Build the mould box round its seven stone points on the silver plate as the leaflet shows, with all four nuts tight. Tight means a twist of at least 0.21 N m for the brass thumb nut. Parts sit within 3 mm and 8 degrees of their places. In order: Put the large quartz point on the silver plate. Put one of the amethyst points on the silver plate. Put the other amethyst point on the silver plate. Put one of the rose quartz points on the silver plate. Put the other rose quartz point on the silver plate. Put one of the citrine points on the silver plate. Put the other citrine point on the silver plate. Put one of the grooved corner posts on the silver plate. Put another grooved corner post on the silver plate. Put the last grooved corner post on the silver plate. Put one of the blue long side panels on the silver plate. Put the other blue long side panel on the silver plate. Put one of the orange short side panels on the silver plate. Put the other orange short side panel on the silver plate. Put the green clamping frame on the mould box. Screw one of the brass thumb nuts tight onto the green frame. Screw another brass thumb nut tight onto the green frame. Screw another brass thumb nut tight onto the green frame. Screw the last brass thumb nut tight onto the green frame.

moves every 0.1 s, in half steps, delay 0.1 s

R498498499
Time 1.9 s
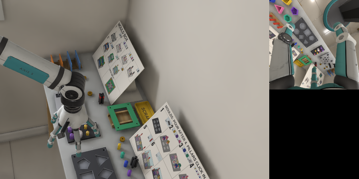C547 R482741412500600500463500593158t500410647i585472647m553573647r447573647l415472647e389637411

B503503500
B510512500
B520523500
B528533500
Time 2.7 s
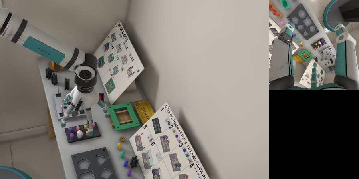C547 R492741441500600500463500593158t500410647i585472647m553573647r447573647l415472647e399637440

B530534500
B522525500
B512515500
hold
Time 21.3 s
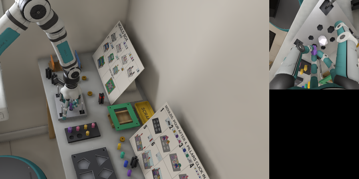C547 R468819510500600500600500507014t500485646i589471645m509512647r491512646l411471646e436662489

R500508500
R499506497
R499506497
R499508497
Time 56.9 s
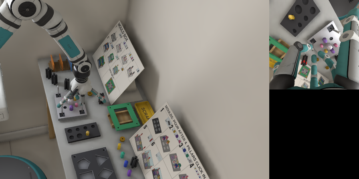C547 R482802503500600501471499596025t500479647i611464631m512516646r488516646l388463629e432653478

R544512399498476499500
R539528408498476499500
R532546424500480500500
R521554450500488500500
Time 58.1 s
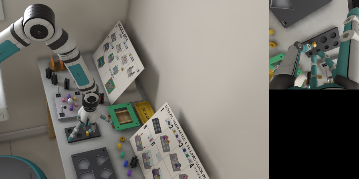C547 R494816475500600500449500586025t500479647i612464630m512516646r488516646l388463629e446663466

R497532501
R498536499
R499534497
R499526497
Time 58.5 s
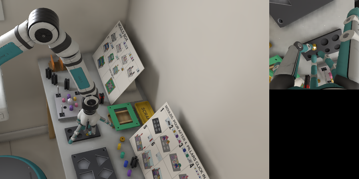C547 R494824475500600500445500583025t500479647i612464630m512516646r488516646l388463629e451669467

R498514499
R498504499
hold
hold
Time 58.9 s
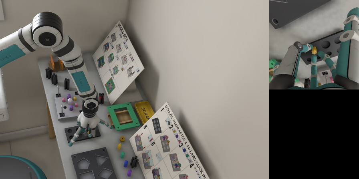C547 R494826475500600500445500583025t500479647i612464630m512516646r488516646l388463629e452671467

Rt500504500i501500499m498498501r502498501
Rt500505500m498497501r503497501
Rt500506500m497496500r503496500
Rt500506500i502499498m496495500r504495500
Rt500506499m496495499r504495499
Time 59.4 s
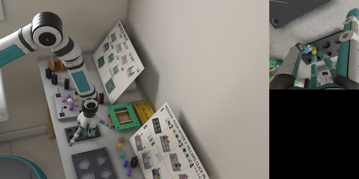C547 R494826475500600500445500583018t500484647i611464631m510514647r490514647l388463629e452671467

Rt500502500m499499500r504495500
R498498499500498500500t500504498m498496498r502497498
Rt500510495i499500501m494492495r505493495l503501503
R497488501t500514492i495502504m492489493r506491493l506502505
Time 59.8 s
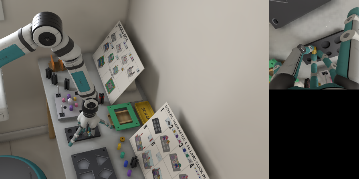C547 R494826475500600500444500583013t500486648i612464630m509512648r492511648l388463629e452671467

R496466503t500513492i492503507
R483448514r506491494l506502505
R466440534500498500500i494502505l506502505
R448444554500496500500t500512493i494502505l506502505
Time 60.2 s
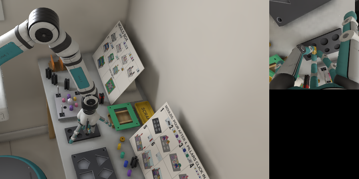C547 R491819477500600500444500583011t500487647i605466636m508512647r492510647l394466635e445663469

R437454566500496500500t500513493i496501503m492489493r507491494l506502504
R430468573500494500500i497501502l506502504
R428478577502494501500t500515492m492487492r508490493l507502504
R428488577502496501500t500516490m491486490r508489492l507502504
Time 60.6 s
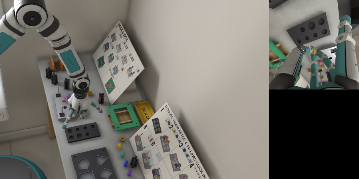C547 R478810492501600499441501581011t500487647i600468640m508512647r492511647l401468640e434655477

R426498576502496501500t500517490i499500501m490486490r509488492l507502504
R433516568502494501500i498501501l506502503
R446538557l505502502
R462550536501498503500
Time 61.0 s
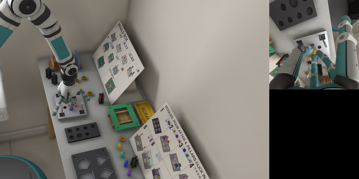C547 R465810507501600500438501579010t500488647i599468641m508512647r493510647l408470644e429654485

R482546515502498501500i497501501
R495532502i496501502
Rt500512493i495501502m493489493r506492494
Ri495501502
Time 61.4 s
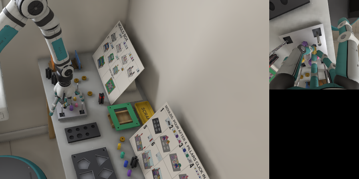C547 R459821512500600500437500578010t500488647i594470643m508512647r493510647l411471645e433661492

R499498497500500500500i496501502
Ri497501501
hold
R501500498501500503500
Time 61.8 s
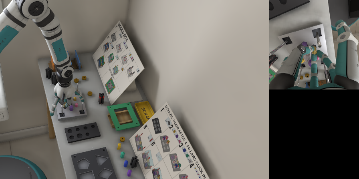C547 R460820512500600500437500578011t500487647i590471645m508512647r492511647l411471645e433661492

R502502496500500509500
R502506496500500512500
R501506498502500508500
R501506498
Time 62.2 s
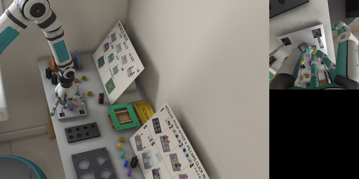C547 R460822512494600500437496578011t500487647i589471645m508512647r492511647l411471645e436663492

R499508497
R499510497
R499510497500500500500
R498508499
